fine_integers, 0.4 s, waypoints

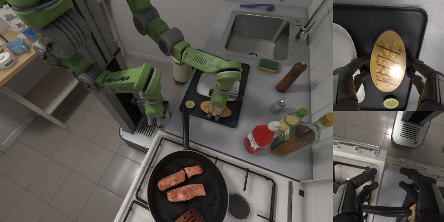R 360 -218 98, 0 0 -100, -25 97 0, 49, tips 18 -33 146, 18 33 146, -18 33 146, -18 -33 146. L 576 -35 18, 0 0 -100, 2 -100 0, 88, tips 18 52 147, 18 -52 146, -18 -53 147, -18 53 146. Base. Camera 561 -468 681, -27 44 -86, 92 39 -9
35958,-21769,9773,3898,-31155,-30,4942,1842,-3266,14645,1842,3276,14631,-1842,3276,14631,-1842,-3269,14632,57591,-3462,1824,-31404,-295,40,8849,1843,5235,14654,1842,-5214,14640,-1842,-5339,14658,-1842,5324,14645,0,0,0

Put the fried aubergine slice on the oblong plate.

35987,-21781,9769,3898,-31154,-27,4962,1842,-3260,14655,1842,3312,14637,-1842,3312,14637,-1842,-3306,14637,57552,-3416,1553,-31414,-279,56,6371,1842,4096,14654,1842,-3757,14629,-1842,-3904,14641,-1842,3859,14630,7,-2,-2
